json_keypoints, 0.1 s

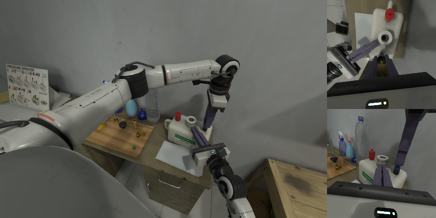R 531 147 144, 66 74 -15, 75 -67 0, 3. L 572 109 188, 1 0 -100, 90 43 0, 29. Base. Head 36 40. Camera 138 49 592, 62 44 -64, 58 -81 0
{"right": {"points": [451.5, 58.6, 161.6, 521.8, 154.8, 143.6, 539.2, 139.3, 143.6]}, "left": {"points": [571.4, 109.5, 307.9, 594.2, 119.8, 188.0, 550.0, 98.8, 187.8]}, "base": [0.0, 0.0, 0.000], "head": [0.620, 0.699]}

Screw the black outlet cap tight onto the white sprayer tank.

{"right": {"points": [451.4, 58.1, 151.1, 519.6, 155.0, 128.1, 539.5, 137.3, 128.1]}, "left": {"points": [573.1, 110.7, 304.9, 582.8, 114.8, 184.9, 564.7, 106.2, 184.8]}, "head": [0.618, 0.699]}
